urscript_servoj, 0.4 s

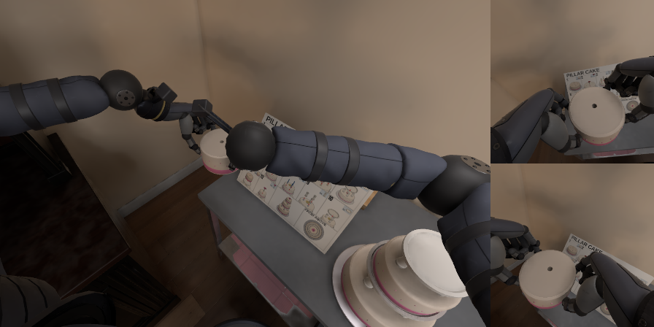R joints 78 5 -83 108 37 -97 120, 478 131 345, 12 38 -92, 96 -29 0, 31, tips 11 16 124, 13 80 125, 6 44 71, -10 40 63, -22 39 57. L joints 100 72 -105 114 93 -41 33, 506 225 347, -11 -39 -91, -96 28 0, 31, tips 11 -16 124, 13 -80 125, 6 -44 71, -10 -40 63, -21 -40 57. Torso joints 767. Base. Head 15 49. Camera 125 22 745, 63 17 -75, 26 -97 0
servoj([1.3597, 0.0787, -1.4450, 1.8816, 0.6417, -1.7011, 2.0965]) # right
rq_move(173) # right
set_thumb([0.011, 0.016, 0.124]) # right
set_index([0.013, 0.080, 0.125]) # right
set_middle([0.006, 0.044, 0.071]) # right
set_ring([-0.010, 0.040, 0.063]) # right
set_little([-0.022, 0.039, 0.057]) # right
servoj([1.7500, 1.2588, -1.8377, 1.9973, 1.6293, -0.7090, 0.5675]) # left
rq_move(173) # left
set_thumb([0.011, -0.016, 0.124]) # left
set_index([0.013, -0.080, 0.125]) # left
set_middle([0.006, -0.044, 0.071]) # left
set_ring([-0.010, -0.040, 0.063]) # left
set_little([-0.021, -0.040, 0.057]) # left
set_torso([0.767])
set_base([0.000, 0.000, 0.0000])
set_head([0.2616, 0.8535])

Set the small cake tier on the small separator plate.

servoj([1.3602, 0.0784, -1.4436, 1.8837, 0.6397, -1.6943, 2.0958]) # right
rq_move(213) # right
set_thumb([0.015, 0.019, 0.124]) # right
set_index([0.015, 0.076, 0.125]) # right
set_ring([-0.010, 0.041, 0.063]) # right
set_little([-0.021, 0.039, 0.057]) # right
servoj([1.7501, 1.2527, -1.8372, 2.0059, 1.6270, -0.7066, 0.5778]) # left
rq_move(212) # left
set_thumb([0.016, -0.019, 0.124]) # left
set_index([0.016, -0.076, 0.125]) # left
set_little([-0.021, -0.040, 0.056]) # left
set_base([0.000, 0.000, -0.0346])
